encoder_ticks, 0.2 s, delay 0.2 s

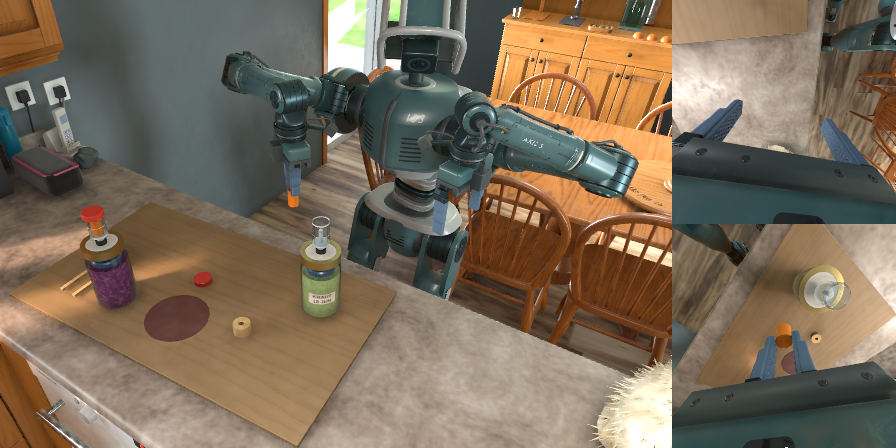R joints 114 21 -91 89 -67 98 -82, 441 -50 309, 0 0 -100, 48 88 0, 22. L joints 125 66 -92 112 116 -112 -46, 355 303 343, 0 1 -100, -99 13 0, 110. Torso joints 482. Base. Camera 1150 619 901, -65 -50 -58, -62 78 2
3350,2286,1009,3063,1284,3159,1115,22,3472,2798,1003,3323,3366,770,1521,110,482,0,0,2048

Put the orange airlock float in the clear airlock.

3370,2113,1018,2873,1301,3180,1104,21,3472,2798,1003,3324,3366,771,1521,110,483,0,0,2048
